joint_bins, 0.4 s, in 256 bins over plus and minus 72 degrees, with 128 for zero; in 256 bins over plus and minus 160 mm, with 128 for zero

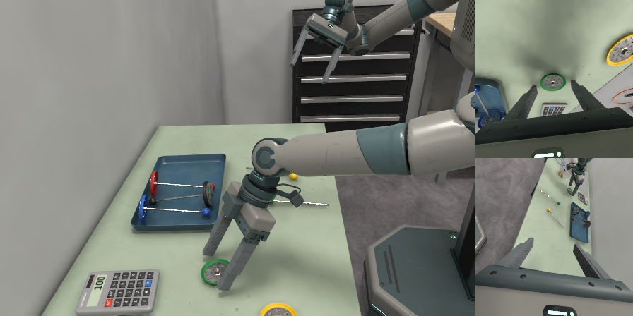R joints 44 32 -40 131 -119 81 -36, 535 -18 210, 32 67 -67, 85 12 52, 105. L joints 60 65 -77 82 -129 55 -119, 693 628 24, 45 28 -85, -53 85 1, 89. Torso joints 776. Camera 508 1147 609, 20 -83 -52, -98 -19 -7

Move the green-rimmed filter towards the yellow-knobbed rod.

128 128 128 128 128 128 128 209 127 128 128 127 128 127 128 104 128
